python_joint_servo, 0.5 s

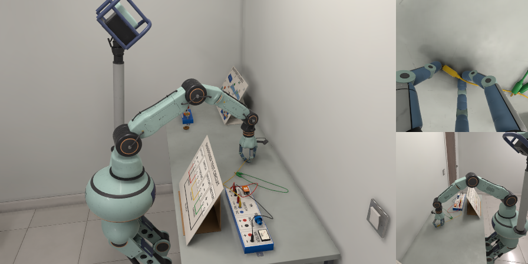R joints -12 48 74 -2 51 154, 581 131 15, 0 -1 -100, -77 -64 1, 30, tips 0 -52 145, 8 5 147, -7 4 147. Torso joints 279. Base. Camera 150 -1453 1054, 9 88 -47, 99 -13 -4
arm.servo_j([-0.216, 0.835, 1.295, -0.043, 0.885, 2.686])
arm.gripper.move(0.030)
arm.move_thumb(0.000, -0.052, 0.145)
arm.move_index(0.008, 0.005, 0.147)
arm.move_middle(-0.007, 0.004, 0.147)
torso.move(0.279)
base.move(0.000, 0.000, 0.000)

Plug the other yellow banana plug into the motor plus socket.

arm.servo_j([-0.176, 0.709, 1.515, 0.118, 0.629, 2.526])
arm.gripper.move(0.028)
arm.move_thumb(0.000, -0.050, 0.148)
arm.move_index(0.007, 0.004, 0.146)
arm.move_middle(-0.006, 0.004, 0.147)
